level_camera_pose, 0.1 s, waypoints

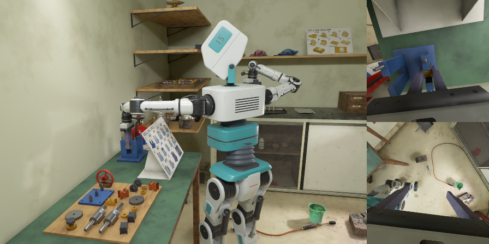R 484 320 1853, 0 100 0, 86 0 51, 128. L -371 561 1620, 0 100 0, -19 0 -98, 27. Base. Camera 659, -1 24 97, 100 2 0
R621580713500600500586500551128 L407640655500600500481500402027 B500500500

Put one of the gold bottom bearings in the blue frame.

L407648655501600500480500402000
